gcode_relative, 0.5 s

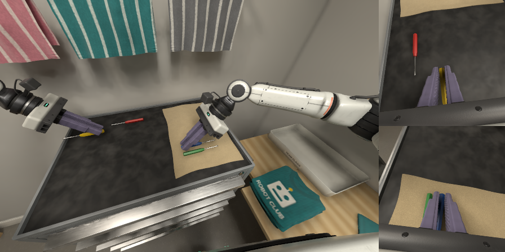R 436 -35 986, -10 64 -76, 99 15 0, 13. L 530 292 1018, 9 -64 -77, -99 -15 0, 13. Base. Head -8 45. Camera 151 -11 1373, 70 -10 -71, -14 -99 0

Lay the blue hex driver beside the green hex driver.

T1 G91 G1 X0.5 Y-0.1 Z-4.0 A-0.2 B0.0 C-0.2 S28.1
T2 G91 G1 X0.0 Y0.0 Z0.0 A0.0 B0.0 C0.0 S10.1
